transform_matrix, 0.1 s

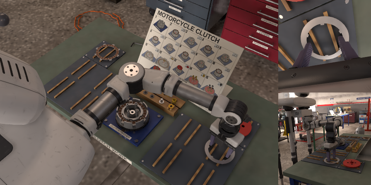R 685 -354 25, 0 0 -100, -12 -99 0, 62. Base. Camera 34 -474 1026, 51 40 -76, 62 -79 0
matrix: 0.993 -0.117 0.001 0.685 -0.117 -0.993 0.002 -0.354 0.000 -0.002 -1.000 0.025; gripper: 0.062
base: 0.000 0.000 0.000

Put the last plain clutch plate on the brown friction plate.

matrix: 0.993 -0.117 0.006 0.685 -0.117 -0.993 -0.002 -0.355 0.006 0.001 -1.000 0.019
